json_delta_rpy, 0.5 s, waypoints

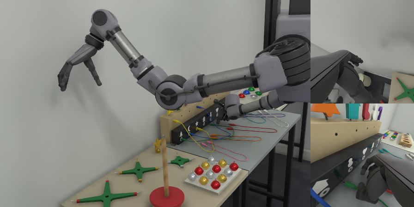R 396 -645 16, 45 1 -89, -2 -100 -2, 10, tips 15 29 108, 22 64 110, 5 43 74, -11 40 66, -27 37 60. L 694 237 497, -6 9 -99, -86 -51 1, 96, tips 15 12 123, 26 -105 124, 5 -106 125, -16 -106 122, -40 -102 103. Base. Camera 62 1173 806, 35 -88 -34, -94 -34 -6

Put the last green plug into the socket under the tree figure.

{"right": {"position": {"x": 10.6, "y": 13.4, "z": -16.6}, "rotation": {"roll": 0.0, "pitch": -0.4, "yaw": 14.3}, "thumb": {"thumb_x": 0.0, "thumb_y": 0.2, "thumb_z": -0.2}, "index": {"index_x": -0.3, "index_y": 0.1, "index_z": 0.0}, "middle": {"middle_x": 0.0, "middle_y": 0.0, "middle_z": 0.1}, "ring": {"ring_x": -0.1, "ring_y": 0.1, "ring_z": -0.7}, "little": {"little_x": -0.1, "little_y": 0.0, "little_z": 0.1}}, "left": {"position": {"x": 0.1, "y": 0.1, "z": 0.0}}, "base": {"forward": -0.1, "left": 0.0, "turn_left": 0.0}}
